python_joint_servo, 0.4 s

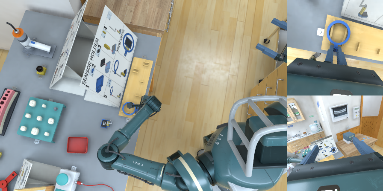R joints 40 63 27 141 -95 77 30, 353 -261 523, 89 45 -7, 46 -89 0, 110. L joints 73 46 -98 112 -126 85 120, 437 225 27, 23 24 -94, 75 -66 1, 12. Torso joints 445. Base. Camera 138 350 1385, 25 -13 -96, -48 -88 -1
right.servo_j([0.706, 1.094, 0.479, 2.464, -1.661, 1.351, 0.520])
right.gripper.move(0.110)
left.servo_j([1.270, 0.805, -1.703, 1.955, -2.208, 1.489, 2.100])
left.gripper.move(0.012)
torso.move(0.445)
base.move(0.000, 0.000, 0.000)

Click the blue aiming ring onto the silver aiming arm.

right.servo_j([0.706, 1.094, 0.480, 2.464, -1.661, 1.352, 0.519])
left.servo_j([1.281, 0.810, -1.694, 1.967, -2.195, 1.502, 2.097])
left.gripper.move(0.000)
